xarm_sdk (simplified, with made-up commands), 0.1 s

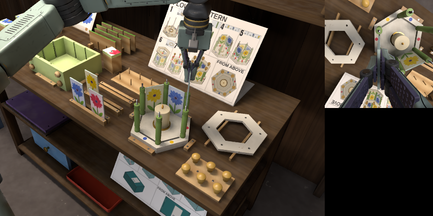R 576 -444 236, 0 -1 -100, -11 99 -1, 3. Camera -140 -526 701, 75 17 -64, 25 -97 4
arm.set_servo_cartesian([575.6, -443.5, 235.9, -179.5, -0.1, -173.8])
arm.set_gripper_position(21)

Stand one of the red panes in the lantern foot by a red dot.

arm.set_servo_cartesian([576.2, -442.7, 209.9, -179.5, -0.1, -173.8])
arm.set_gripper_position(0)
